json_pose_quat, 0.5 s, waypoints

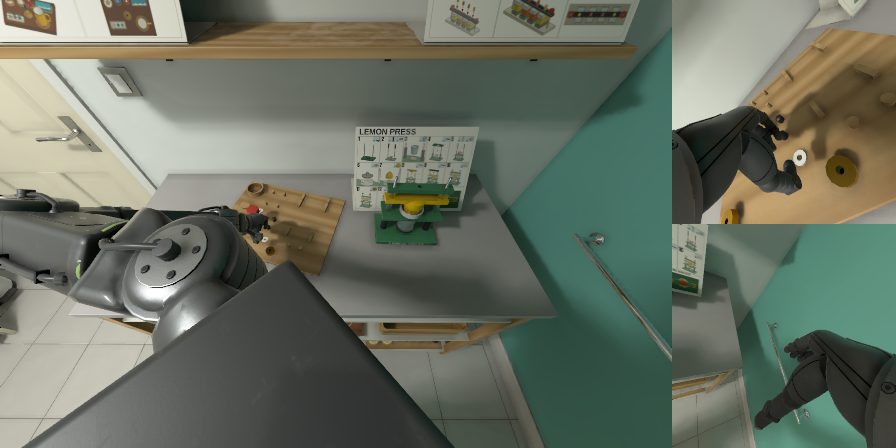R 520 -229 406, 0 0 -100, 100 0 0, 81, tips 13 -10 103, 18 89 104, 3 90 105, -11 90 102, -24 88 86. L 210 547 45, 0 0 -100, -81 -59 0, 19, tips 13 -18 90, 14 -61 92, 5 -37 63, -8 -34 55, -18 -32 50. Base. Head 48 52. Camera 102 57 662, 41 46 -79, 74 -67 0
{"right": {"position": [0.520, -0.229, 0.406], "rotation": [0.001, -0.707, -0.707, 0.001], "gripper": 0.081, "thumb": [0.013, -0.010, 0.103], "index": [0.018, 0.089, 0.104], "middle": [0.003, 0.090, 0.105], "ring": [-0.011, 0.090, 0.102], "little": [-0.024, 0.088, 0.086]}, "left": {"position": [0.210, 0.547, 0.045], "rotation": [0.000, 0.892, -0.452, 0.000], "gripper": 0.019, "thumb": [0.013, -0.018, 0.090], "index": [0.014, -0.061, 0.092], "middle": [0.005, -0.037, 0.063], "ring": [-0.008, -0.034, 0.055], "little": [-0.018, -0.032, 0.050]}, "base": [0.000, 0.000, 0.000], "head": [0.838, 0.908]}

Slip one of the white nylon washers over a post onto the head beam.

{"left": {"position": [0.211, 0.548, 0.011], "rotation": [0.000, 0.892, -0.452, -0.001], "thumb": [0.013, -0.017, 0.090], "index": [0.014, -0.061, 0.091], "middle": [0.005, -0.036, 0.062], "ring": [-0.009, -0.034, 0.055]}}
